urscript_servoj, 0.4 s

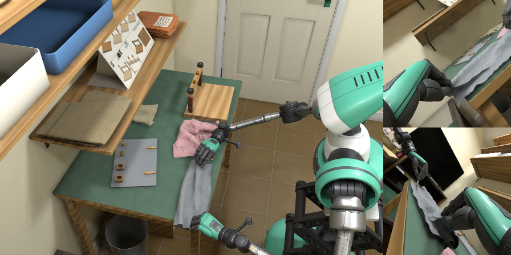R joints 51 34 -55 68 -30 49 62, 594 -39 40, 36 71 -61, -1 66 75, 0, tips 13 39 125, 20 50 126, 4 49 125, -13 47 122, -28 49 110. L joints -3 57 -11 112 -20 -5 70, 542 263 40, 63 -23 -74, -69 27 -67, 0, tips 12 -46 123, 21 -48 125, 4 -50 127, -13 -47 122, -28 -49 110. Torso joints 198. Base. Camera 360 1049 1286, 19 -71 -67, -97 -26 0
servoj([0.8943, 0.5915, -0.9545, 1.1888, -0.5152, 0.8491, 1.0833]) # right
rq_move(255) # right
set_thumb([0.013, 0.039, 0.125]) # right
set_index([0.020, 0.050, 0.126]) # right
set_middle([0.004, 0.049, 0.125]) # right
set_ring([-0.013, 0.047, 0.122]) # right
set_little([-0.028, 0.049, 0.110]) # right
servoj([-0.0558, 1.0020, -0.1948, 1.9588, -0.3443, -0.0789, 1.2186]) # left
rq_move(255) # left
set_thumb([0.012, -0.046, 0.123]) # left
set_index([0.021, -0.048, 0.125]) # left
set_middle([0.004, -0.050, 0.127]) # left
set_ring([-0.013, -0.047, 0.122]) # left
set_little([-0.028, -0.049, 0.110]) # left
set_torso([0.198])
set_base([0.000, 0.000, 0.0000])

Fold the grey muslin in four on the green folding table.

servoj([0.8692, 0.6058, -0.9505, 1.2160, -0.5115, 0.8412, 1.0715]) # right
set_thumb([0.016, 0.061, 0.117]) # right
set_index([0.019, 0.038, 0.121]) # right
set_middle([0.004, 0.044, 0.123]) # right
set_little([-0.028, 0.050, 0.110]) # right
servoj([-0.1119, 0.9640, -0.1578, 1.9666, -0.3676, -0.0614, 1.1999]) # left
set_thumb([0.017, -0.060, 0.117]) # left
set_index([0.020, -0.039, 0.121]) # left
set_middle([0.005, -0.042, 0.122]) # left
set_little([-0.028, -0.050, 0.110]) # left
set_base([0.000, 0.000, 0.0001])
